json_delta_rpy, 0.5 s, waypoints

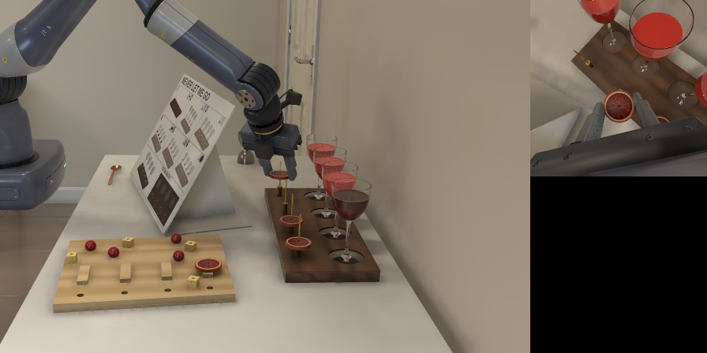R 648 -65 948, 27 42 -87, 84 -54 0, 46. Base. Camera 500 -1331 1348, 9 95 -31, 100 -8 3

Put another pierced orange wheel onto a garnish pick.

{"arm": {"position": {"x": 5.4, "y": 8.7, "z": -0.9}, "grip": 0.33}, "base": {"forward": 0.0, "left": 0.1, "turn_left": 0.0}}
